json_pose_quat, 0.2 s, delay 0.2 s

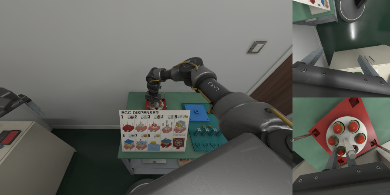R 612 -284 107, 0 0 -100, -70 -72 0, 27. L 430 280 461, 0 0 -100, -71 71 0, 110. Base. Camera 124 -30 776, 63 -26 -73, -38 -93 0
{"right": {"position": [0.612, -0.284, 0.107], "rotation": [0.000, -0.926, 0.377, 0.002], "gripper": 0.027}, "left": {"position": [0.430, 0.280, 0.461], "rotation": [0.001, 0.383, -0.924, -0.001], "gripper": 0.110}, "base": [0.000, 0.000, 0.000]}

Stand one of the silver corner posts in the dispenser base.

{"right": {"position": [0.613, -0.284, 0.113], "gripper": 0.041}}
